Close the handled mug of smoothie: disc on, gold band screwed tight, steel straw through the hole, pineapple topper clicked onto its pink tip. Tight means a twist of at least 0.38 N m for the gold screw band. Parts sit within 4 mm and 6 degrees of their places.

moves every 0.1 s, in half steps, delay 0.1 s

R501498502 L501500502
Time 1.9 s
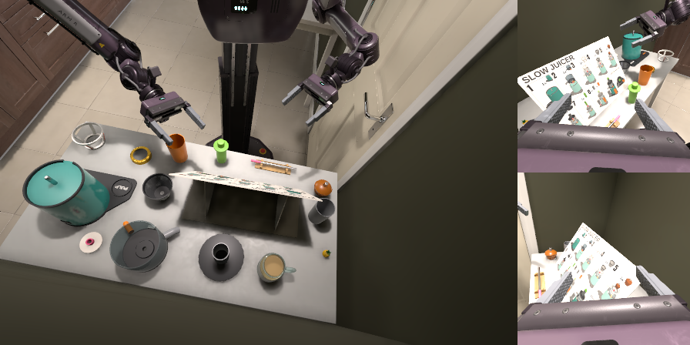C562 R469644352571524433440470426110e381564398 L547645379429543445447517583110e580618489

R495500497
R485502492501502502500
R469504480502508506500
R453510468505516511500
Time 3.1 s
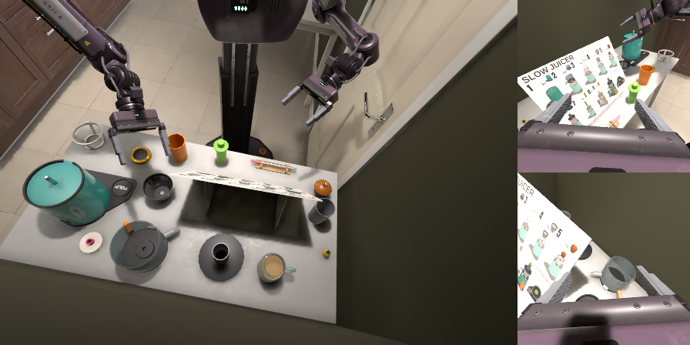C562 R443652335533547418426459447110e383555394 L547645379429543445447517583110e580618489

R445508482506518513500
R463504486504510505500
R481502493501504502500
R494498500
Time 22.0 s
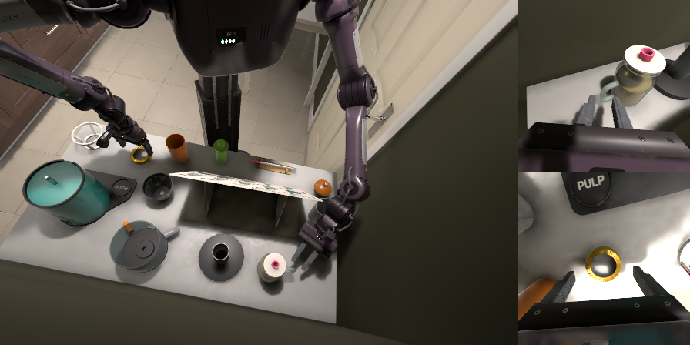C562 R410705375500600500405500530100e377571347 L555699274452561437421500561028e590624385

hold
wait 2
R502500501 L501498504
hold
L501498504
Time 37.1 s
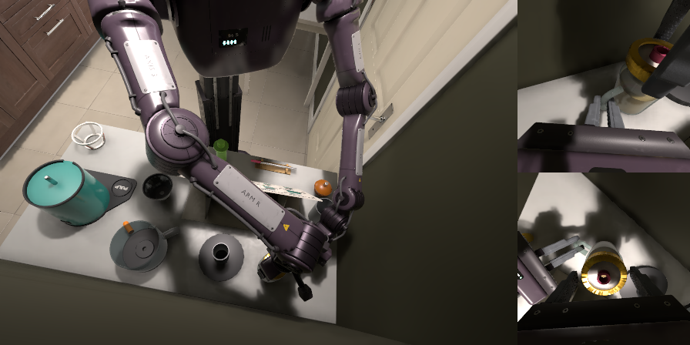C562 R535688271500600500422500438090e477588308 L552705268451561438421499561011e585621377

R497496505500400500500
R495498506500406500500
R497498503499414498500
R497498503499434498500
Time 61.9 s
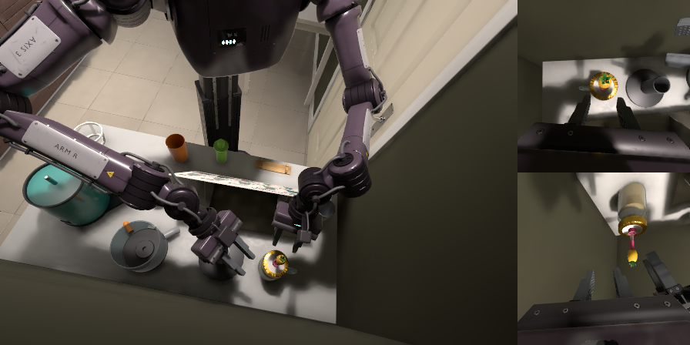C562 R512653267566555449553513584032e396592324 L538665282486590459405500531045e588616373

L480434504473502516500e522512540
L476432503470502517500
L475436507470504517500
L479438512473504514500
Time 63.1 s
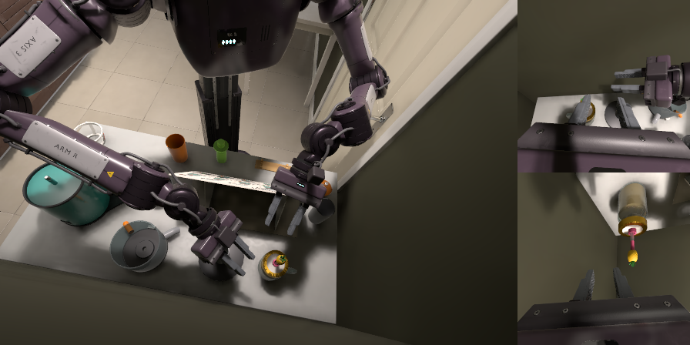C562 R512653267566555449553513584032e396592324 L529637285468563429407493536045e598620390

hold
hold
hold
hold
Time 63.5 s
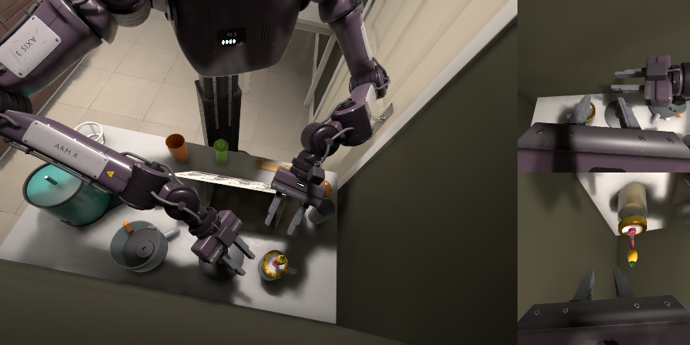C562 R512653267566555449553514584032e396592324 L529637285468563429407493536045e598620391

hold
hold
hold
hold
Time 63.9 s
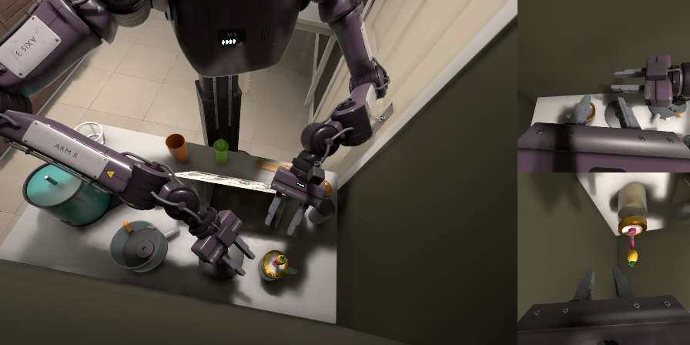C562 R512653267566555449553513584032e396592324 L529637285468563429407493536045e598620391

done
